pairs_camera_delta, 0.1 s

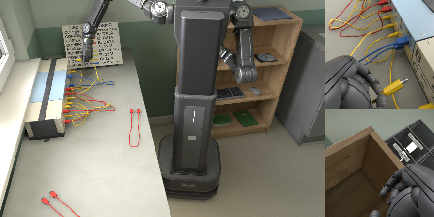R 323 -407 1899, -21 -13 97, -37 -91 -20, 13, tips 14 21 90, 14 57 91, 6 37 62, -9 34 55, -18 32 51. L -494 -291 1771, -48 61 63, -34 -80 50, 0, tips 15 -32 90, 16 -45 91, 5 -38 53, -9 -35 47, -18 -35 43. Base. Camera 1783, 1 -79 -62

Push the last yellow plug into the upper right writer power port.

R: position x=+0 y=+0 z=+0 rotation rx=+0.1 ry=+0.0 rz=+0.0 grip=+1 index index_x=+0 index_y=+0 index_z=+0 middle middle_x=+0 middle_y=+0 middle_z=+0 ring ring_x=+0 ring_y=+0 ring_z=+0 little little_x=+0 little_y=+0 little_z=+0 | L: position x=-27 y=+7 z=+49 rotation rx=+3.6 ry=+6.2 rz=+7.6 thumb thumb_x=+2 thumb_y=-16 thumb_z=-10 index index_x=+3 index_y=+15 index_z=-11 middle middle_x=+0 middle_y=+0 middle_z=+0 ring ring_x=+0 ring_y=+0 ring_z=+0 little little_x=+0 little_y=+1 little_z=+1 | base forward=+0 left=+0 turn_left=+0.0
